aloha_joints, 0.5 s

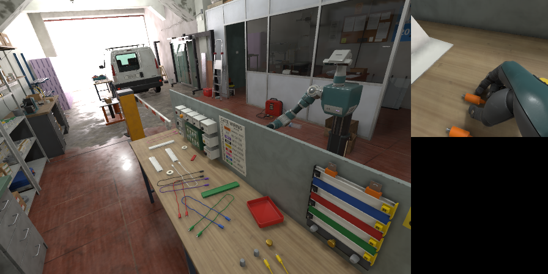R joints 28 30 -17 71 67 -55 6, 635 -188 875, -5 59 -80, 100 3 -4, 12, tips 15 27 124, 16 65 125, 6 44 74, -10 40 66, -22 39 59. Torso joints 783. Base. Camera 1619 817 1763, -41 -80 -44, -86 50 -11
[0.491, 0.520, -0.300, 1.233, 1.161, -0.968, 0.111, 0.13, 0.015, 0.027, 0.124, 0.016, 0.065, 0.125, 0.006, 0.044, 0.074, -0.010, 0.040, 0.066, -0.022, 0.039, 0.059, 0.783, 0.000, 0.000, 0.000]

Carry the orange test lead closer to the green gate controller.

[0.492, 0.520, -0.303, 1.232, 1.157, -0.970, 0.115, 0.03, 0.015, 0.034, 0.124, 0.015, 0.059, 0.126, 0.006, 0.044, 0.074, -0.010, 0.040, 0.066, -0.021, 0.039, 0.059, 0.782, 0.000, 0.000, 0.000]
